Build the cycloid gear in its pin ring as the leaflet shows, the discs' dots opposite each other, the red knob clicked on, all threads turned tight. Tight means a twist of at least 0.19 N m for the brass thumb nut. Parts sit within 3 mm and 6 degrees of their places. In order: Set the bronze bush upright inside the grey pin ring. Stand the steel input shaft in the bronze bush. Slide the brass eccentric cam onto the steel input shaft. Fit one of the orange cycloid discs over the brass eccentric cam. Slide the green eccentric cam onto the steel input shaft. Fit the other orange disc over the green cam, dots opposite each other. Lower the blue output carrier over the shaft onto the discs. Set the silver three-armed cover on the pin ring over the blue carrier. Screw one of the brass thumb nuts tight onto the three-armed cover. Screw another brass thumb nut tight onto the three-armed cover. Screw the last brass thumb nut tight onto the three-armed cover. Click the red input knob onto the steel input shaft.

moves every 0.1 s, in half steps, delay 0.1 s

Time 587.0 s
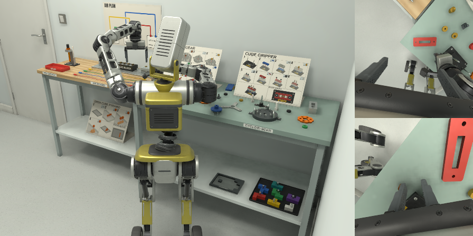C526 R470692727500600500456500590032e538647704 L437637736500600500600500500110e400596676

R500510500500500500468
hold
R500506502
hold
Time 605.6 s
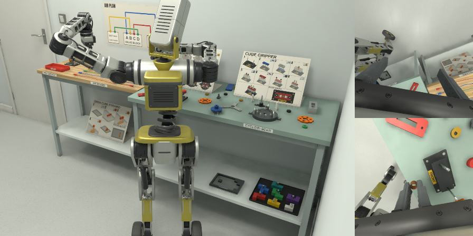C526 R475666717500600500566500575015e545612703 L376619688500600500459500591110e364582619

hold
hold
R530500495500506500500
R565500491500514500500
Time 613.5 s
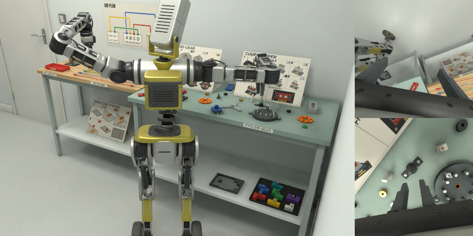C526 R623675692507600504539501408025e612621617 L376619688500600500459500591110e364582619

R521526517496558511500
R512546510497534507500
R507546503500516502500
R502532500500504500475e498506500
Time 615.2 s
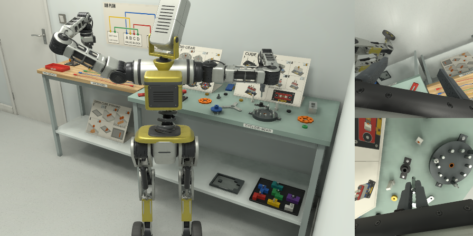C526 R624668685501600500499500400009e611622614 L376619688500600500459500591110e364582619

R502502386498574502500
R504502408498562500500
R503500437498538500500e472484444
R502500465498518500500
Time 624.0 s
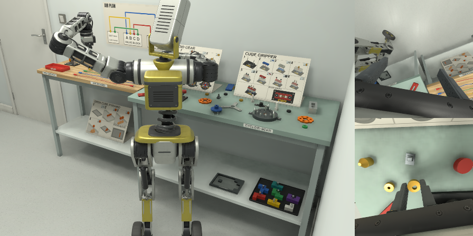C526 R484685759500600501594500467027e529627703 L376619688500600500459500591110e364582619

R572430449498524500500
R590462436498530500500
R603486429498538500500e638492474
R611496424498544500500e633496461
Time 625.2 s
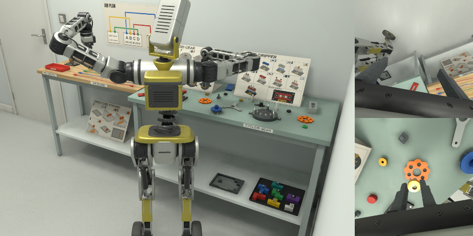C526 R546672713500600501529501404027e601620671 L376619688500600500459500591110e364582619

R614502421498558498500
R614502421498558498500
R612502422498558500500
R612502422498556500500
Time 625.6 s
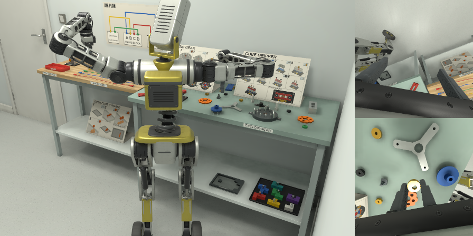C526 R570672696500600501487500401027e612620641 L376619688500600500459500591110e364582619

R612500420500552498500e496498361
R612500422500550498500e483502369
R610500422500548500500e472504383
R612502422498546500500e468502400
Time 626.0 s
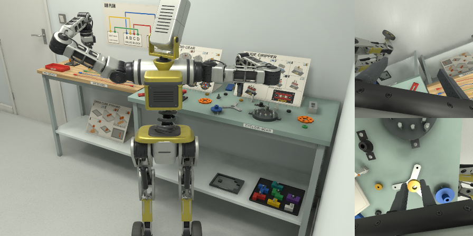C526 R593673679500600501450500413027e611620611 L376619688500600500459500591110e364582619

R612500422498542498500e465500415
R611500424500538498500e468500431
R592500435500530498500e473500452
R569500451500518500500
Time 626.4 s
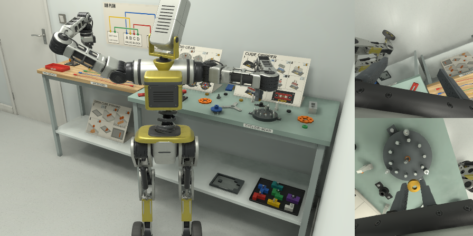C526 R616673662500600500427500432027e603620593 L376619688500600500459500591110e364582619

R542500472500510498500
R520500486
R508500497
R502500500
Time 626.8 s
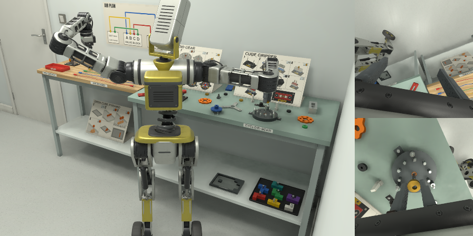C526 R624673656500600500422501437027e600620588 L376619688500600500459500591110e364582619

hold
hold
R498520500
R498538500
R500538500
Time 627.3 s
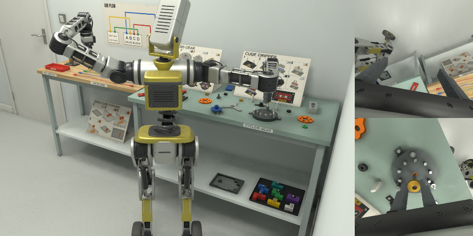C526 R624674656501600500422501437027e600620588 L376619688500600500459500591110e364582619

R500524502
R500512500
R500504500
hold
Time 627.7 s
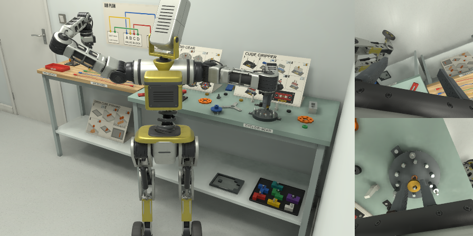C526 R624680657500600500422501437027e600620588 L376619688500600500459500591110e364582619

hold
R500522500e503510504 Le500500498
R500544500e503510508
R500548500e503506508
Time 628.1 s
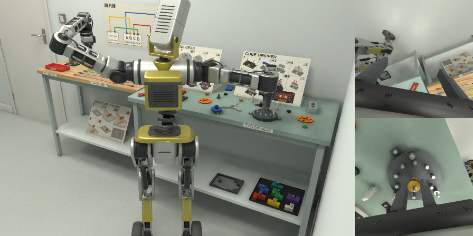C526 R624683657500600500422500437027e600621588 L376619688500600500459500591110e364582619

R500540500500500500500e503504506 Le500502500
R500522500
hold
hold
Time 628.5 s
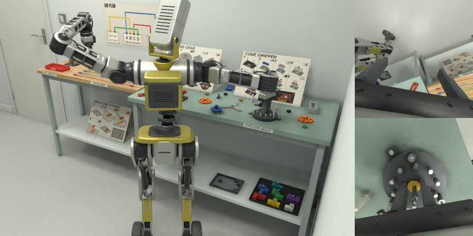C526 R624690657500600500422500437027e601622589 L376619688500600500459500591110e364582619

R500502500500500500510
R500502500500500500509
R500496500
R500464500
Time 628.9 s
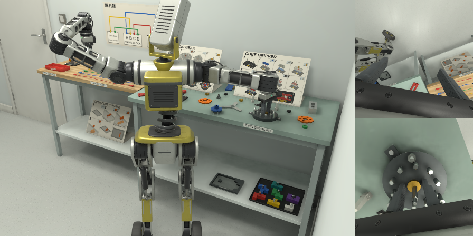C526 R624690657500600500422500437036e601622589 L376619688500600500459500591110e364582619

R504430499
R517402495500506500500e497496494
R541394491498512500540e505496503
R580428484500518502540e513496516
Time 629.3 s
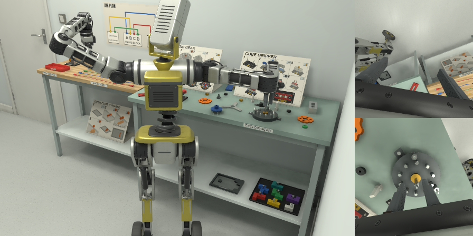C526 R627674656501600500421501439036e600620588 L376619688500600500459500591110e364582619

R612474476500524502540e515492528
R629512471500528500533e520500535
R629530473498528498500e525502548
R625536474500526498500e529502560
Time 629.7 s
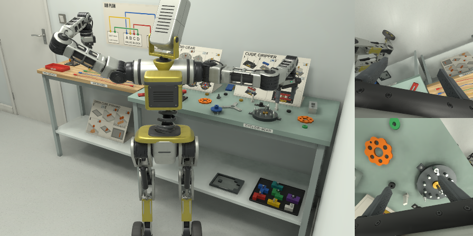C526 R650670650499600500411499454103e603619593 L376619688500600500459500591110e364582619

R619534475500524498500e528502568
R603530476500518498500e527504572
R582524482500512498500e521504573
R551514489e513502551
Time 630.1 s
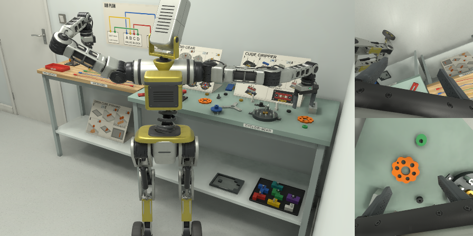C526 R672676645499600501405499468103e610620608 L377619688500600500459500591110e364582619

R522506496499502496500e503500520
Re498500502
hold
R500502500
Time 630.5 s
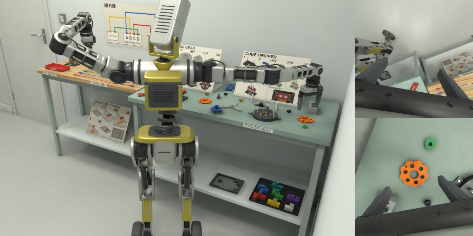C526 R677678644500600500405500470103e611620614 L376619688500600500459500591110e364582619

R500522500
R500546500500502500500
R502562500
R502564500
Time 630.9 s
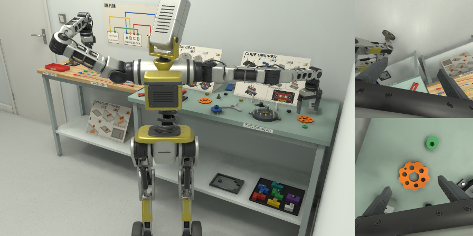C526 R677684644500600500405500470103e611621614 L376619688500600500459500591110e364582619

R502550500
R500532500
R500516500
hold
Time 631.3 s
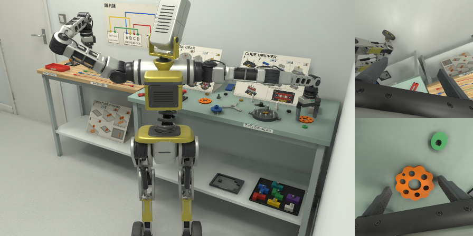C526 R677694644500600500404500470103e612623617 L376619688500600500459500591110e364582619

hold
R500500500498500500487
hold
hold
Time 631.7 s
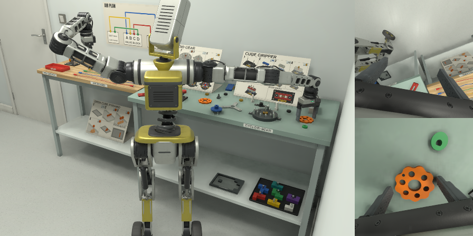C526 R677694644500600500405500470090e612623618 L376619688500600500459500591110e364582619

hold
R500500500500500500489
hold
R500498500500500500493
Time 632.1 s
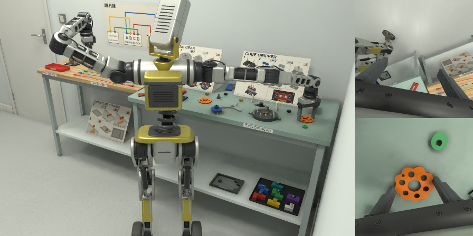C526 R677694644500600500404500470083e612623618 L376619688500600500459500591110e364582619

hold
R500500500
hold
hold
R498468500
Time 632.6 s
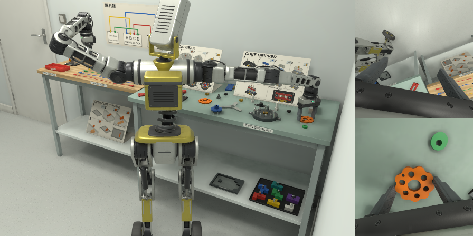C526 R677694644500600499404500470083e612623618 L376619688500600500459500591110e364582619

R492436501e495492470
R472412505500498500500e491490449
R447406513502494500500
R420426516500490500500
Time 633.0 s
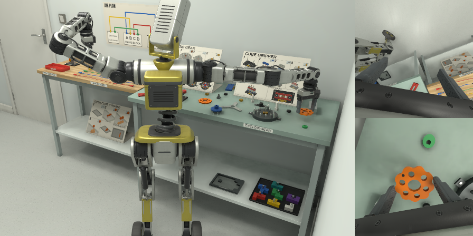C526 R673680645500600500405500469083e611621612 L377619688500600500459500591110e364582619

R398456520500486502500
R384482524500484502500e475500435
R377496528500482502500e474504446
R371502529500482502500e478504457
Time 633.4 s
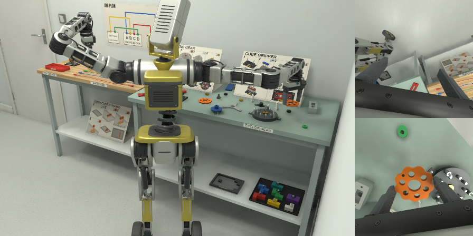C526 R652672650501600500408501460083e605619597 L376619688500600500459500591110e364582619

R373502526499482504500e482502469
R394502521499488504500e488504478
R424502515500492502500
R453502510
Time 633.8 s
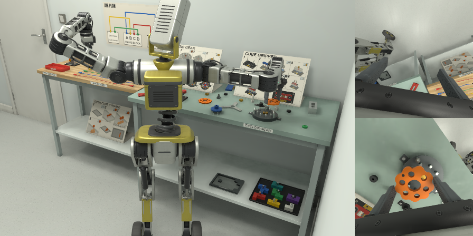C526 R629672655501600499413500450083e601620589 L376619688500600500459500591110e364582619

R476500504
R492500501
hold
hold
R498524500
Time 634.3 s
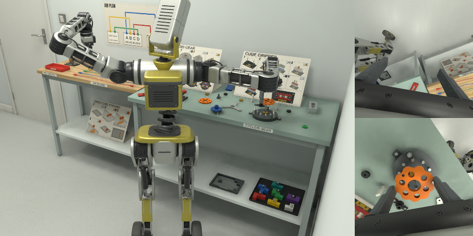C526 R624672656500600500414500449083e600620588 L376619688500600500459500591110e364582619

R500546500
R500556500
R500552502
R500538500e505506503
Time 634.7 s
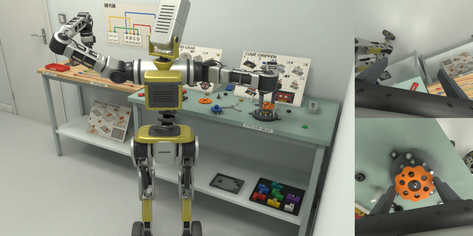C526 R624680657500600500414500449083e601620589 L376619688500600500459500591110e364582619

R500524500e498510502
R500510500
hold
hold
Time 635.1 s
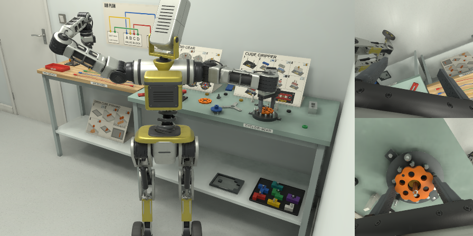C526 R624686657500600500414500449083e601621589 L376619688500600500459500591110e364582619

hold
R500500500500500500510
R500500500500500500508
hold
hold
